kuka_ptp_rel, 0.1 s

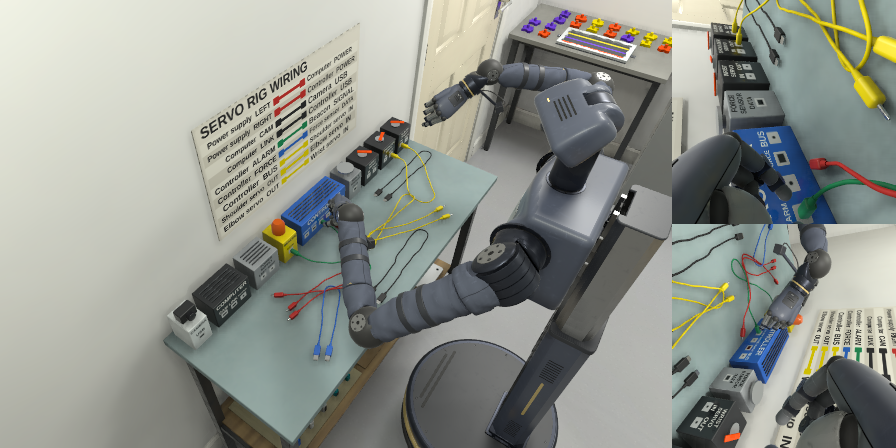R joints 104 86 -96 120 -70 46 105, 499 -300 272, 66 -3 -75, 2 100 -2, 9, tips 15 30 124, 15 64 126, 6 43 74, -10 40 66, -21 38 59. L joints 44 29 -54 97 42 -51 -47, 618 59 66, 66 11 -74, -9 99 6, 10, tips 15 -29 125, 15 -65 126, 7 -44 65, -10 -42 58, -22 -41 53. Torso joints 704. Base. Camera -1 913 1172, 39 -56 -73, -82 -57 0

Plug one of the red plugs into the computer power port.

R: GRIP(9.3)
L: PTP_REL {A1 -0.69, A2 1.94, A3 1.20, A4 1.83, A5 -0.60, A6 -0.91, A7 1.97}
L: GRIP(10.0)
L: SET_index({index_x 0.4, index_y 1.0, index_z -0.1})
L: SET_ring({ring_x 0.0, ring_y -0.6, ring_z 1.1})
L: SET_little({little_x -0.7, little_y -0.7, little_z 1.1})
